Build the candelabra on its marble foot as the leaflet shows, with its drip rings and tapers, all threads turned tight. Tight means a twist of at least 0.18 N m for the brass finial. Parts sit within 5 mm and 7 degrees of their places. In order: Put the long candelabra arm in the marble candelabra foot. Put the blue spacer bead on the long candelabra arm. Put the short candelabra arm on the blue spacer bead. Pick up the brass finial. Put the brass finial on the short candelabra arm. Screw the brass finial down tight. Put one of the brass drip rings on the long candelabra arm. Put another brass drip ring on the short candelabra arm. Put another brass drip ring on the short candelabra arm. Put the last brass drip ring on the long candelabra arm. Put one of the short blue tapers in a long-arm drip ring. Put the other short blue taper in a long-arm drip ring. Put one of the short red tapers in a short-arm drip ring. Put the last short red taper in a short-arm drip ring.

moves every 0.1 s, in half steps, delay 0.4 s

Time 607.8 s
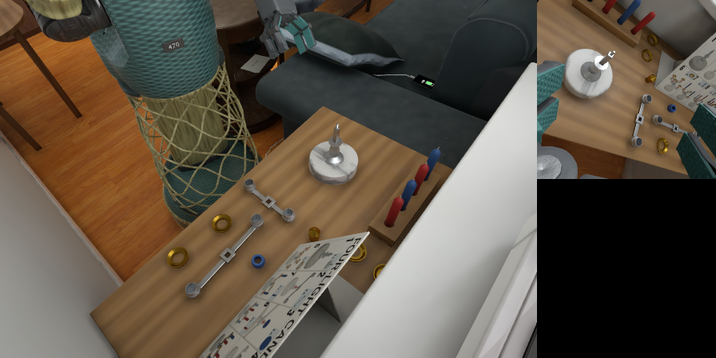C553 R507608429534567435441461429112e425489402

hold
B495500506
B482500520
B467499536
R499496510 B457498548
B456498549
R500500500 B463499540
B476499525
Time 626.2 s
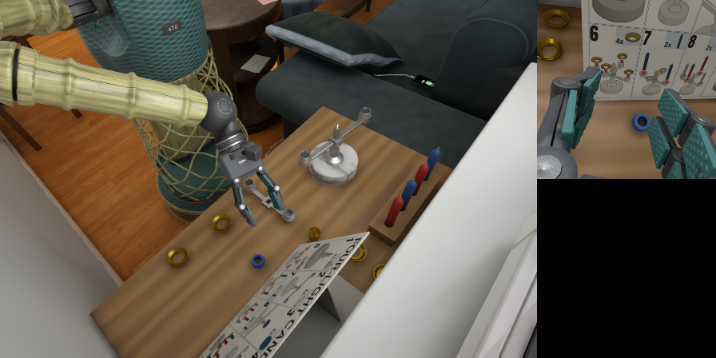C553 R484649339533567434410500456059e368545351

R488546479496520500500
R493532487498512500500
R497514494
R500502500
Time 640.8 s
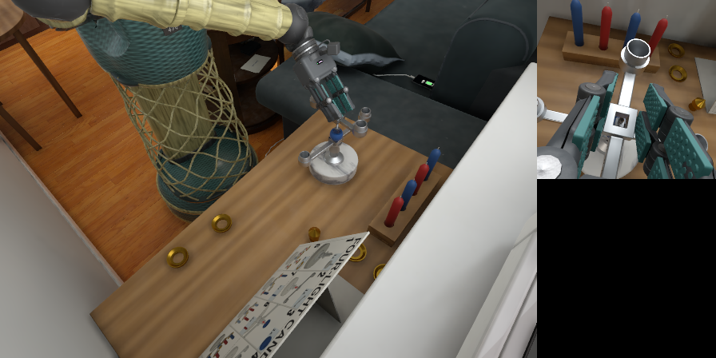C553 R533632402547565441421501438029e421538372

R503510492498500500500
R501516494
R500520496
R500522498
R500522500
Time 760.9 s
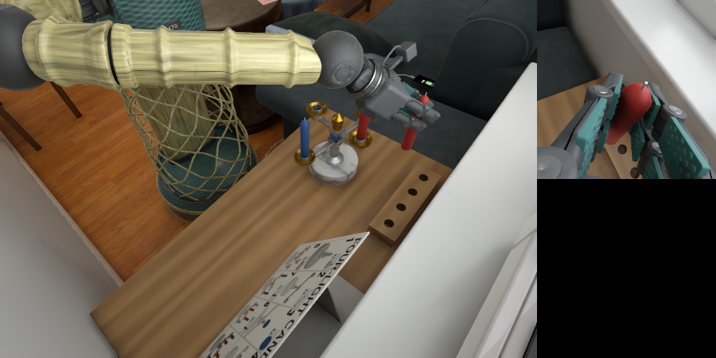C553 R563603369577563508510500400020e400550356

R431456540500504500500e437438512
R422478553500504502500
R419492565502504502500
R426512573
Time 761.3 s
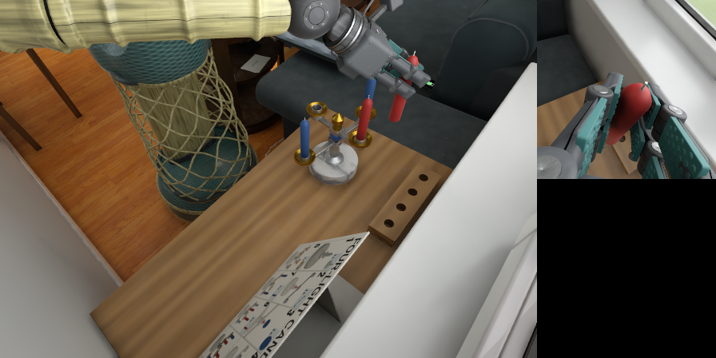C553 R553586371578563505507500400020e391541357

R436528572500502502500
R454550572500504502500
R468566573e506494505
R476576574500504502500e519522490
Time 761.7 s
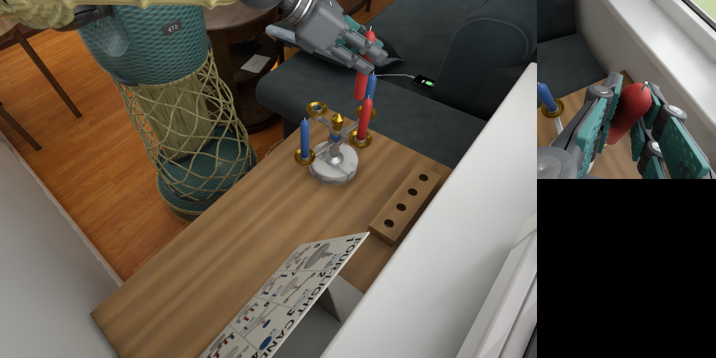C553 R534583385578563503503500400020e374525360

R480580572
R482580570500502500500
R483574564502502500500
R488558545502502500500
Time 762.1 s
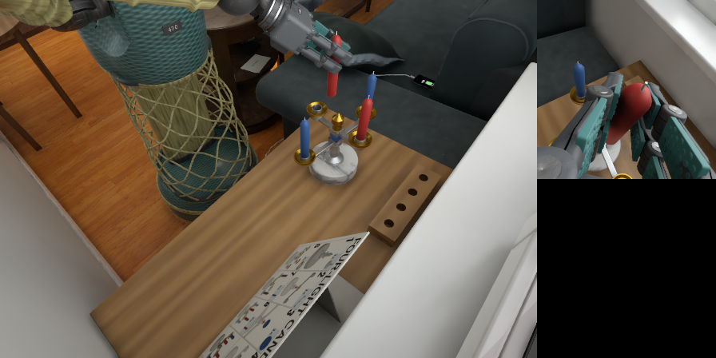C553 R526594398577563501501500400020e373521362

R492542527500502500500
R497522514
R499508506
hold
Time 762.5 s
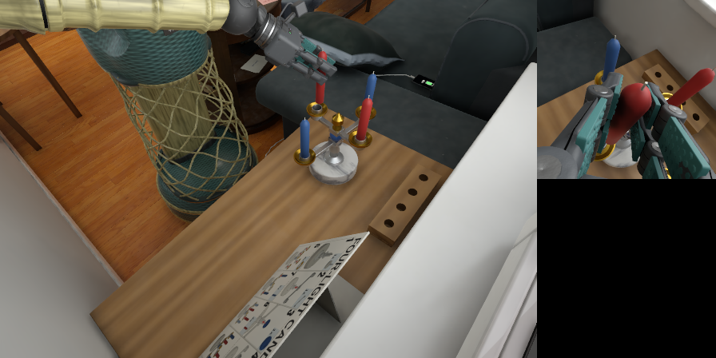C553 R522612413577563499498501400020e380535356

hold
hold
R502504500
R502512502498500500500
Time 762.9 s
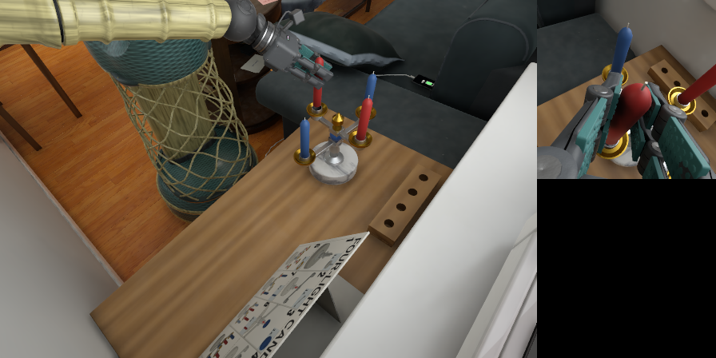C553 R522615415577563498497501400020e382537356

R502520502
R502526502
R500528500
R500530500
R502530500
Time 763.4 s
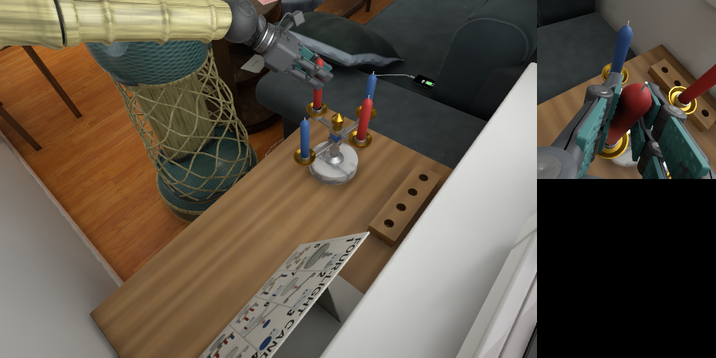C553 R522617415577563498498500400020e383539355

R502522500500500500500
hold
hold
R502510500
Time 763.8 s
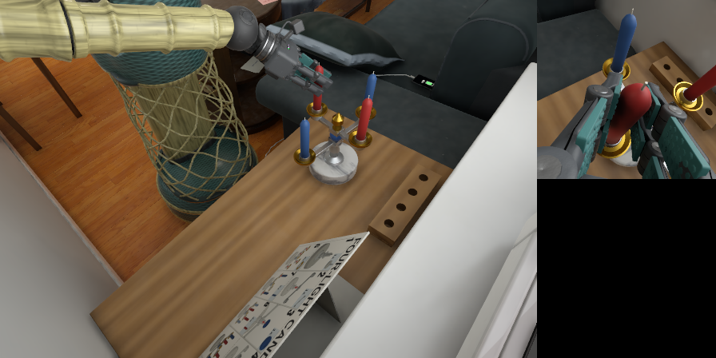C553 R522622415578563498498500400020e384544354

hold
R502510500500500502517
hold
hold
hold
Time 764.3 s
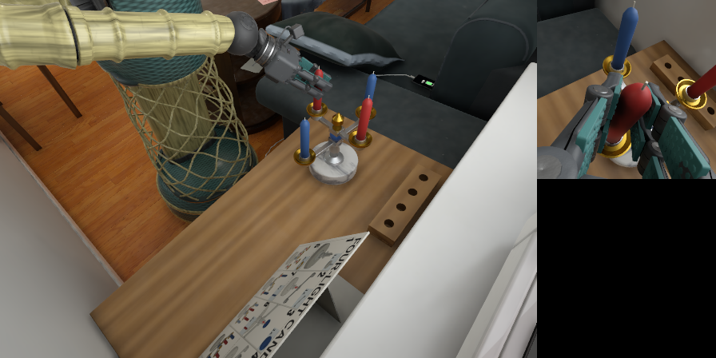C553 R522623415578563498497500400020e384545353

R498494502
R492484501
R482468502500500498504
R468450505
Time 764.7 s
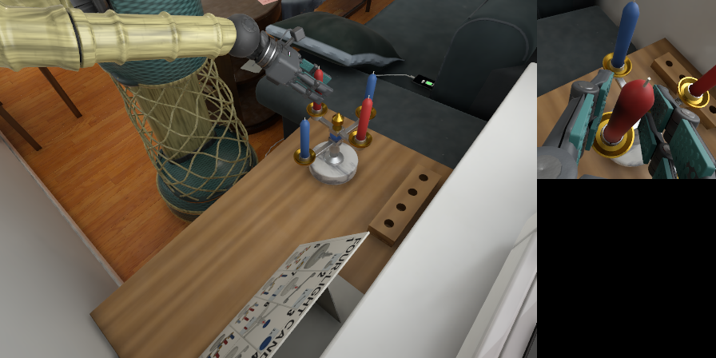C553 R522624415577563498497500400037e384545353

R457436510500500500514
R447426519
R440422525500500500512
R436420530
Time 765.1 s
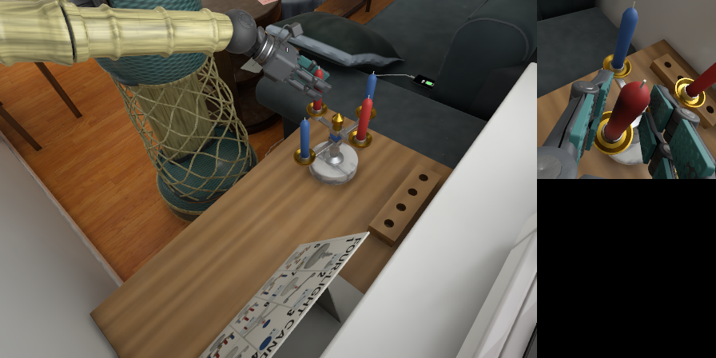C553 R520621415578563498498500400038e382543354

R436422530500500500508
R446434527
R460450522
R479474512
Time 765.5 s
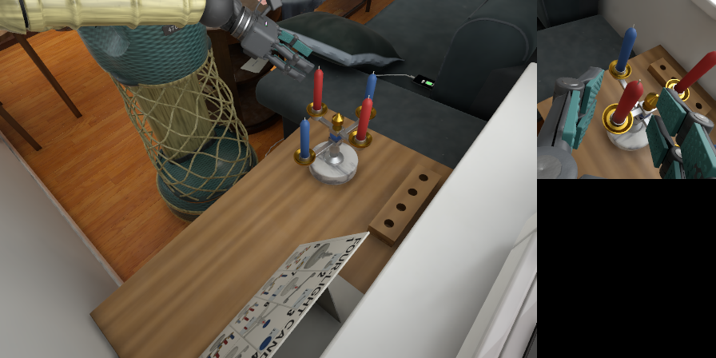C553 R507603419578562498497500400063e365527358

hold
hold
R502500500
hold
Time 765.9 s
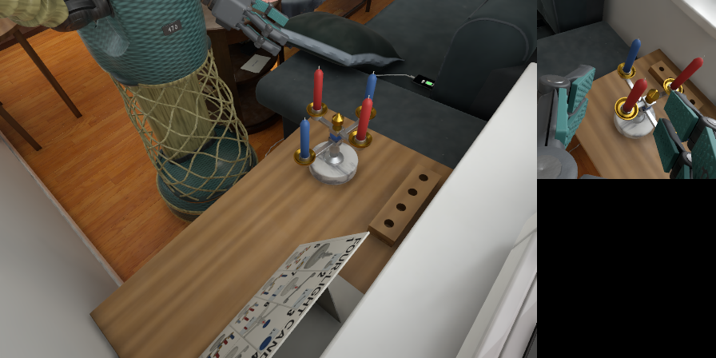C553 R496590424578562498497499400070e355519361

hold
hold
hold
hold
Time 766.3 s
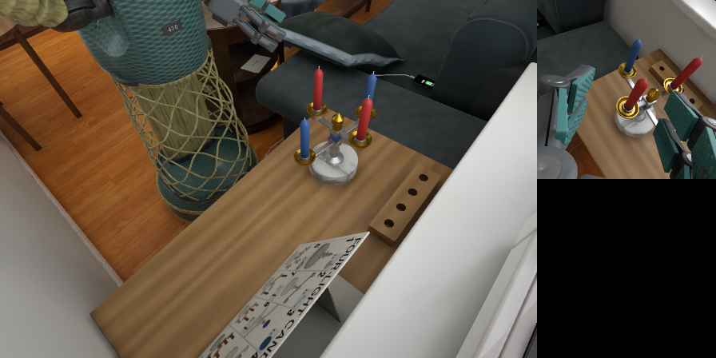C553 R496590424578562498497500400070e355519362

hold
hold
hold
hold
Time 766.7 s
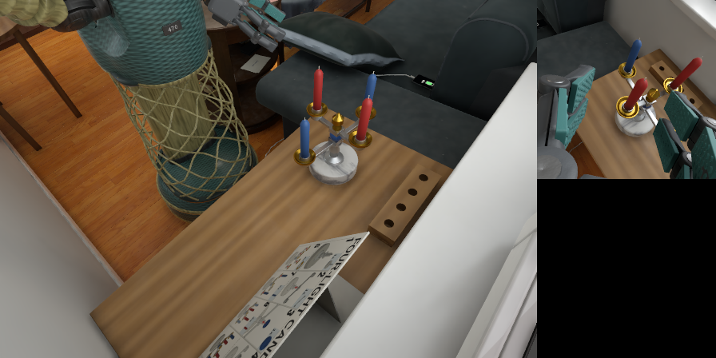C553 R496590424578562498497500400070e355519362

hold
hold
hold
hold
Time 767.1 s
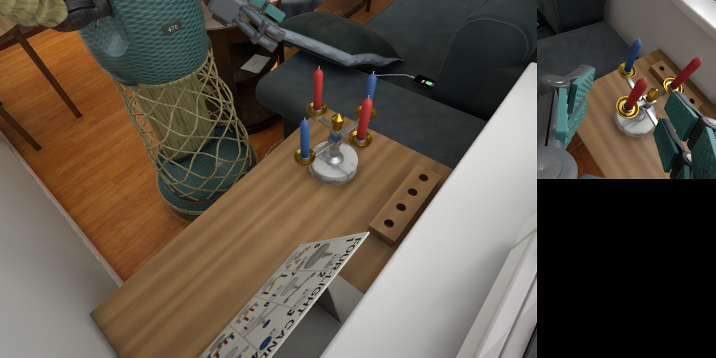C553 R496590424578562498497500400070e355519362

done
